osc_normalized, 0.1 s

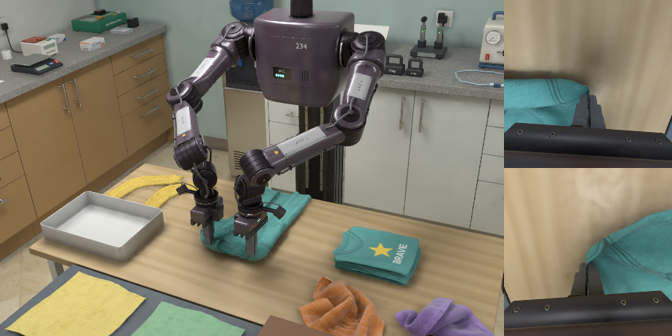R 575 -85 45, 7 1 -100, -100 -2 -7, 2. L 579 56 47, 6 -1 -100, 100 -4 6, 2. Base. Camera 1670 667 985, -77 -42 -47, -45 89 -5

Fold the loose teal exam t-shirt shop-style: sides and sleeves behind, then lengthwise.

[0.031, -0.003, -0.033, 0.002, 0.038, -0.005, 0.94, 0.031, -0.004, -0.033, -0.010, 0.029, 0.019, 0.94, 0.000, 0.000, 0.000]
